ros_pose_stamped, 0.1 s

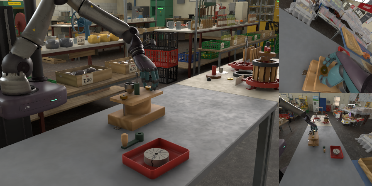R 425 384 127, -1 0 -100, 97 -25 -1, 38, tips 15 20 124, 23 73 125, 6 74 125, -10 40 65, -22 39 58. Base. Camera 1155 -554 446, -62 74 -28, 77 64 -1
pose: {position: {x: 0.4253, y: 0.3839, z: 0.1271}, orientation: {x: -0.790, y: -0.613, z: 0.005, w: 0.002}}
gripper: {position: 0.0383}
thumb: {thumb_x: 0.0152, thumb_y: 0.0203, thumb_z: 0.1241}
index: {index_x: 0.0233, index_y: 0.0735, index_z: 0.1254}
middle: {middle_x: 0.0060, middle_y: 0.0737, middle_z: 0.1250}
ring: {ring_x: -0.0102, ring_y: 0.0404, ring_z: 0.0652}
little: {little_x: -0.0220, little_y: 0.0392, little_z: 0.0584}
base: {forward: 0.0000, left: 0.0000, turn_left: 0.000}

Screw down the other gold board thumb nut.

pose: {position: {x: 0.4242, y: 0.3831, z: 0.1275}, orientation: {x: -0.612, y: -0.791, z: 0.002, w: 0.003}}
gripper: {position: 0.0385}
thumb: {thumb_x: 0.0149, thumb_y: 0.0205, thumb_z: 0.1239}
middle: {middle_x: 0.0060, middle_y: 0.0742, middle_z: 0.1248}
ring: {ring_x: -0.0102, ring_y: 0.0404, ring_z: 0.0661}
little: {little_x: -0.0218, little_y: 0.0395, little_z: 0.0593}
base: {forward: -0.0001, left: -0.0001, turn_left: 0.000}
